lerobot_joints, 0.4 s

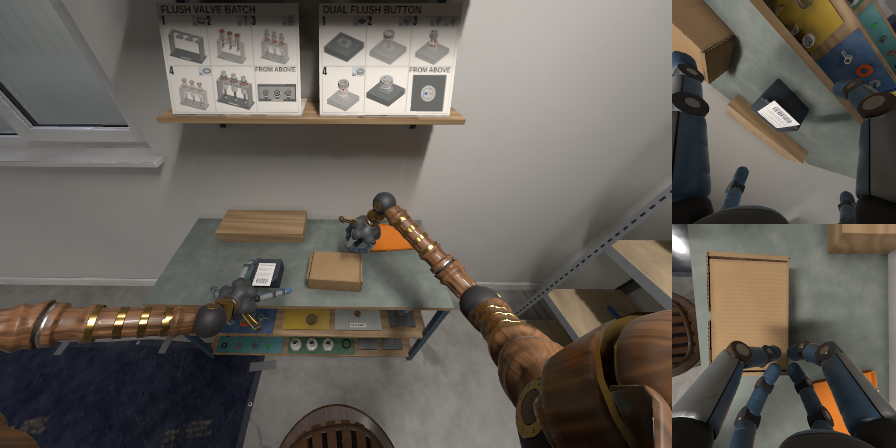R joints 44 44 -67 91 53 -89 87, 753 -170 154, 15 31 -94, 58 -80 -17, 19, tips 0 -19 179, 20 0 178, 0 19 179, -19 0 179. L joints 62 84 -138 129 -4 -57 102, 602 249 139, 71 -12 -69, -68 11 -72, 180, tips 0 99 179, 141 0 162, 0 -100 179, -146 0 157. Torso joints 448. Base. Camera 119 -10 916, 71 -9 -70, -13 -99 0
{"right_j1.pos": 43.8, "right_j2.pos": 44.5, "right_j3.pos": -67.5, "right_j4.pos": 90.7, "right_j5.pos": 53.4, "right_j6.pos": -88.9, "right_j7.pos": 87.0, "right_grip.pos": 10, "right_thumb_x.pos": 0.0, "right_thumb_y.pos": -19.4, "right_thumb_z.pos": 178.8, "right_index_x.pos": 19.6, "right_index_y.pos": -0.3, "right_index_z.pos": 178.3, "right_middle_x.pos": 0.2, "right_middle_y.pos": 19.5, "right_middle_z.pos": 178.8, "right_ring_x.pos": -19.4, "right_ring_y.pos": 0.1, "right_ring_z.pos": 178.5, "left_j1.pos": 61.9, "left_j2.pos": 83.9, "left_j3.pos": -137.8, "left_j4.pos": 129.4, "left_j5.pos": -4.3, "left_j6.pos": -57.0, "left_j7.pos": 102.1, "left_grip.pos": 92, "left_thumb_x.pos": 0.0, "left_thumb_y.pos": 99.4, "left_thumb_z.pos": 178.8, "left_index_x.pos": 140.5, "left_index_y.pos": -0.4, "left_index_z.pos": 162.3, "left_middle_x.pos": -0.1, "left_middle_y.pos": -100.3, "left_middle_z.pos": 179.2, "left_ring_x.pos": -145.6, "left_ring_y.pos": 0.0, "left_ring_z.pos": 157.3, "t1.pos": 447.8, "forward.pos": 0.0, "left.pos": 0.0, "turn_left.pos": 0.0}

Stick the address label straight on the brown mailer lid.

{"right_j1.pos": 43.8, "right_j2.pos": 44.5, "right_j3.pos": -67.5, "right_j4.pos": 90.7, "right_j5.pos": 53.4, "right_j6.pos": -88.9, "right_j7.pos": 87.0, "right_grip.pos": 10, "right_thumb_x.pos": 0.0, "right_thumb_y.pos": -19.4, "right_thumb_z.pos": 178.8, "right_index_x.pos": 20.0, "right_index_y.pos": -0.2, "right_index_z.pos": 178.5, "right_middle_x.pos": 0.2, "right_middle_y.pos": 19.8, "right_middle_z.pos": 178.7, "right_ring_x.pos": -19.5, "right_ring_y.pos": 0.3, "right_ring_z.pos": 178.5, "left_j1.pos": 62.9, "left_j2.pos": 81.1, "left_j3.pos": -138.5, "left_j4.pos": 127.5, "left_j5.pos": -9.1, "left_j6.pos": -56.9, "left_j7.pos": 102.4, "left_grip.pos": 80, "left_thumb_x.pos": 0.0, "left_thumb_y.pos": 90.2, "left_thumb_z.pos": 178.9, "left_index_x.pos": 145.7, "left_index_y.pos": -0.4, "left_index_z.pos": 157.1, "left_middle_x.pos": -0.1, "left_middle_y.pos": -82.9, "left_middle_z.pos": 179.1, "left_ring_x.pos": -146.0, "left_ring_y.pos": 0.0, "left_ring_z.pos": 157.0, "t1.pos": 447.9, "forward.pos": 0.1, "left.pos": 0.0, "turn_left.pos": 0.0}
